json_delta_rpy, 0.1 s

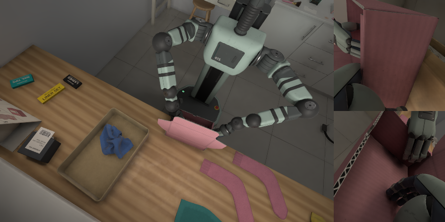R 517 -37 755, 0 0 -100, 26 97 0, 60, tips 13 3 104, 17 76 105, 4 75 105, -11 76 102. L 532 128 771, 55 13 -82, -19 98 3, 25, tips 13 -21 104, 18 -58 105, 3 -58 105, -11 -59 102. Base. Camera 915 -48 1664, -44 -11 -89, -45 88 11

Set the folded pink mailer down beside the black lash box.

{"right": {"grip": 0.72}, "left": {"position": {"x": 0.0, "y": 0.0, "z": -1.2}, "rotation": {"roll": 0.2, "pitch": -0.2, "yaw": 0.1}, "grip": 0.18, "thumb": {"thumb_x": 0.1, "thumb_y": 4.0, "thumb_z": 0.0}, "index": {"index_x": 0.0, "index_y": -5.8, "index_z": 0.1}, "middle": {"middle_x": 0.0, "middle_y": -6.9, "middle_z": 0.0}, "ring": {"ring_x": -0.6, "ring_y": -1.9, "ring_z": 0.0}}}
